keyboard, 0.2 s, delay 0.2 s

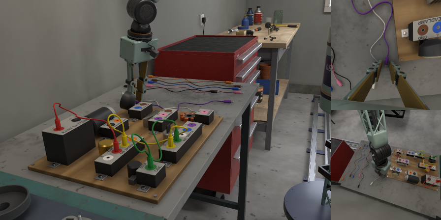R -136 368 1168, -15 98 14, -69 0 -73, 30. Base. Camera 397, -2 34 94, 100 5 0

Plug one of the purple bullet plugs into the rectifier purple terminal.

> d6 r9 s10 i8 e2 l1 x8
